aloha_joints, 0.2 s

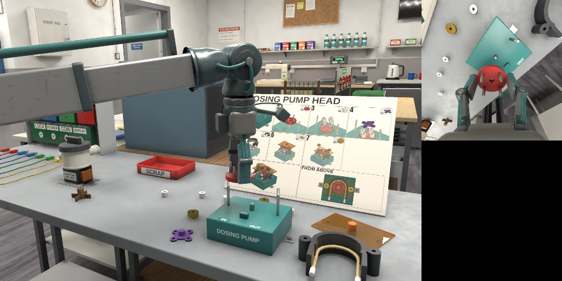R joints -53 97 158 165 0 -97 8, 519 620 1014, 0 0 -100, 70 -71 0, 59. Torso joints 662. Base. Camera 838 27 1241, -54 81 -23, 84 54 -3
[-0.923, 1.686, 0.158, 0.165, 0.002, -1.691, 0.146, 0.61, 0.662, 0.000, 0.000, 0.000]

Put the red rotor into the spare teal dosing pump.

[-0.905, 1.636, 0.166, 0.174, -0.001, -1.633, 0.066, 0.52, 0.662, 0.000, 0.000, 0.000]
